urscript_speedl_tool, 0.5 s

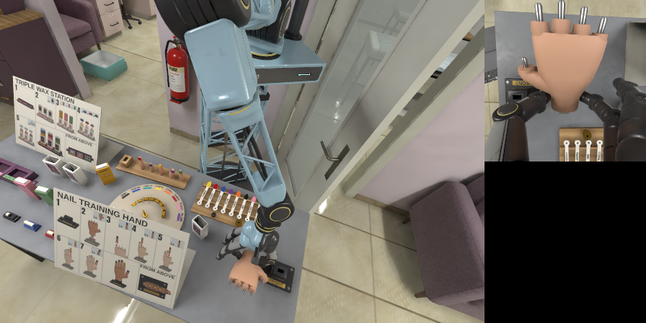R 142 768 233, -8 97 -23, -94 0 33, 46, tips 0 -36 175, 30 95 176, 0 33 177, -30 95 176. Base. Camera 884, 12 76 64, 99 -15 0

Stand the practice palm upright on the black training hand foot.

speedl(in_tool([-0.004, -0.041, -0.039, -0.01, 0.66, -0.02]), a=5)
rq_move(204)
set_thumb([0.000, 0.000, 0.000])
set_index([0.000, 0.000, 0.000])
set_middle([0.000, 0.000, 0.000])
set_ring([0.000, 0.000, 0.000])
set_base([0.000, 0.000, 0.000])
